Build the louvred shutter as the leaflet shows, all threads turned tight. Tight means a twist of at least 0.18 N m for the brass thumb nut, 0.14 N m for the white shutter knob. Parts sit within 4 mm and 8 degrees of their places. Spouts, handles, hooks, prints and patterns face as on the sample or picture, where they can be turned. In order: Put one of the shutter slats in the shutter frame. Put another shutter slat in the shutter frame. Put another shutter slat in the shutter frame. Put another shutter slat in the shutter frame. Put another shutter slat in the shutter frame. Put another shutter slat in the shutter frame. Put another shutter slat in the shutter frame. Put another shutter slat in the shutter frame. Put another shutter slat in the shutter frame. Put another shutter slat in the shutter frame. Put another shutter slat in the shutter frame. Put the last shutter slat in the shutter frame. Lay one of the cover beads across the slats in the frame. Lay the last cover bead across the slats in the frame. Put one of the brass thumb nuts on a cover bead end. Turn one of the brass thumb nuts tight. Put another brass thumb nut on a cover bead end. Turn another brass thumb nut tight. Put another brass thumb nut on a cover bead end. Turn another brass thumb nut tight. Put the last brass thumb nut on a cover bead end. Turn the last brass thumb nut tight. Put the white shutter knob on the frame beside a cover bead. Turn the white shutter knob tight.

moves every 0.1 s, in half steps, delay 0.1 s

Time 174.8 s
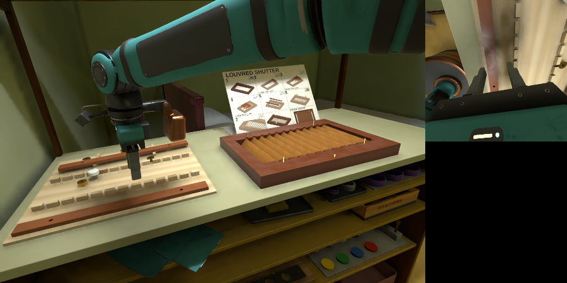C521 R446566366493600503457494590046

R462534471495518491500
R480532484
R494524494
hold
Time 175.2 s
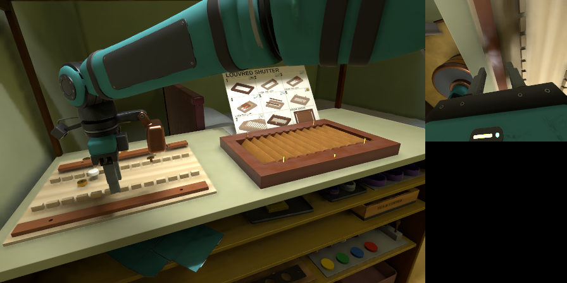C521 R438571360500600501469499595046

hold
hold
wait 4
R504496499
hold
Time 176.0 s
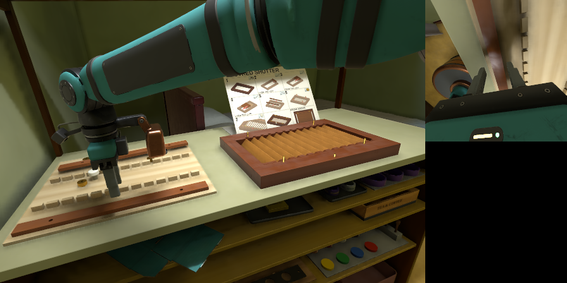C521 R438573360500600500469500595046

hold
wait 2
E500493
E500473
E500451
